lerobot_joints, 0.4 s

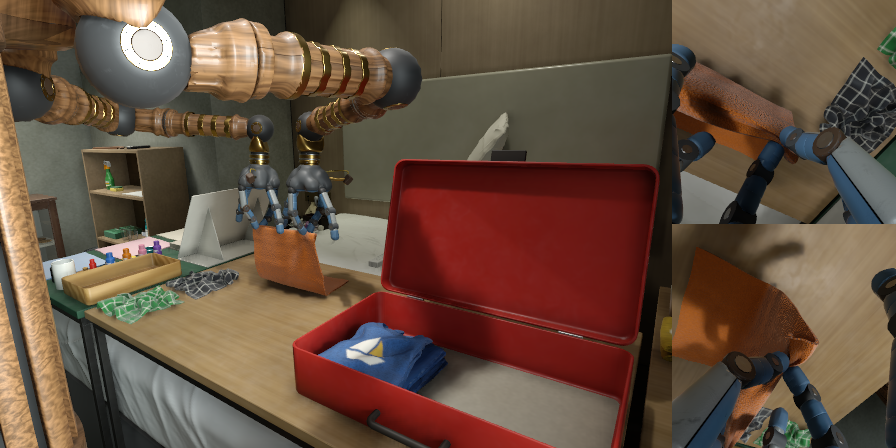R joints 15 89 -101 86 96 -80 -102, 667 53 214, -12 1 -99, -98 14 12, 0, tips 0 -6 179, 115 0 177, -1 13 179, -116 0 177. L joints 49 84 -97 104 87 -89 48, 641 235 213, -11 2 -99, -98 14 11, 2, tips 0 8 179, 116 0 177, 0 -14 179, -116 0 177. Torso joints 395. Base. Camera -184 -768 502, 75 63 -23, 64 -77 -4
{"right_j1.pos": 15.5, "right_j2.pos": 89.2, "right_j3.pos": -101.2, "right_j4.pos": 86.4, "right_j5.pos": 96.2, "right_j6.pos": -80.2, "right_j7.pos": -101.8, "right_grip.pos": 0, "right_thumb_x.pos": 0.0, "right_thumb_y.pos": -6.4, "right_thumb_z.pos": 178.5, "right_index_x.pos": 115.4, "right_index_y.pos": -0.1, "right_index_z.pos": 176.8, "right_middle_x.pos": -0.8, "right_middle_y.pos": 12.9, "right_middle_z.pos": 178.6, "right_ring_x.pos": -115.7, "right_ring_y.pos": 0.0, "right_ring_z.pos": 177.1, "left_j1.pos": 48.6, "left_j2.pos": 84.5, "left_j3.pos": -97.4, "left_j4.pos": 104.3, "left_j5.pos": 87.2, "left_j6.pos": -88.7, "left_j7.pos": 47.9, "left_grip.pos": 1, "left_thumb_x.pos": 0.0, "left_thumb_y.pos": 7.7, "left_thumb_z.pos": 179.4, "left_index_x.pos": 115.8, "left_index_y.pos": -0.2, "left_index_z.pos": 176.6, "left_middle_x.pos": -0.1, "left_middle_y.pos": -13.6, "left_middle_z.pos": 179.2, "left_ring_x.pos": -115.6, "left_ring_y.pos": 0.0, "left_ring_z.pos": 177.0, "t1.pos": 395.1, "forward.pos": 0.0, "left.pos": 0.0, "turn_left.pos": 0.0}

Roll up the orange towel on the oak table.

{"right_j1.pos": 16.5, "right_j2.pos": 87.1, "right_j3.pos": -102.9, "right_j4.pos": 88.0, "right_j5.pos": 97.9, "right_j6.pos": -79.1, "right_j7.pos": -101.9, "right_grip.pos": 0, "right_thumb_x.pos": 0.0, "right_thumb_y.pos": 8.1, "right_thumb_z.pos": 169.3, "right_index_x.pos": 115.1, "right_index_y.pos": -0.1, "right_index_z.pos": 176.6, "right_middle_x.pos": -0.4, "right_middle_y.pos": -7.8, "right_middle_z.pos": 165.9, "right_ring_x.pos": -115.6, "right_ring_y.pos": 0.0, "right_ring_z.pos": 177.1, "left_j1.pos": 48.6, "left_j2.pos": 83.0, "left_j3.pos": -100.3, "left_j4.pos": 105.3, "left_j5.pos": 88.0, "left_j6.pos": -88.9, "left_j7.pos": 49.1, "left_grip.pos": 0, "left_thumb_x.pos": 0.0, "left_thumb_y.pos": -8.3, "left_thumb_z.pos": 170.0, "left_index_x.pos": 115.5, "left_index_y.pos": -0.1, "left_index_z.pos": 176.8, "left_middle_x.pos": -0.3, "left_middle_y.pos": 8.8, "left_middle_z.pos": 165.6, "left_ring_x.pos": -116.5, "left_ring_y.pos": 0.0, "left_ring_z.pos": 177.1, "t1.pos": 395.4, "forward.pos": 0.1, "left.pos": 0.1, "turn_left.pos": 0.0}
